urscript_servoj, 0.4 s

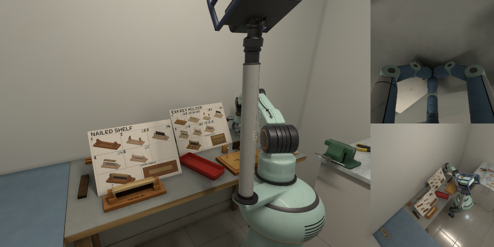R joints 28 66 44 3 65 22, 599 -328 10, 0 0 -100, 62 -78 0, 6, tips 0 -10 132, 10 6 133, -10 6 132. Torso joints 306. Base. Camera -524 675 634, 84 -41 -35, -44 -90 0
servoj([0.4923, 1.1477, 0.7679, 0.0529, 1.1401, 0.3874])
rq_move(244)
set_thumb([0.000, -0.010, 0.132])
set_index([0.010, 0.006, 0.133])
set_middle([-0.010, 0.006, 0.132])
set_torso([0.306])
set_base([0.000, 0.000, 0.0000])

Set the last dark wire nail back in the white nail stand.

servoj([0.4923, 1.1522, 0.7634, 0.0534, 1.1406, 0.3871])
rq_move(255)
set_thumb([0.000, -0.004, 0.132])
set_index([0.004, 0.002, 0.132])
set_middle([-0.004, 0.002, 0.132])
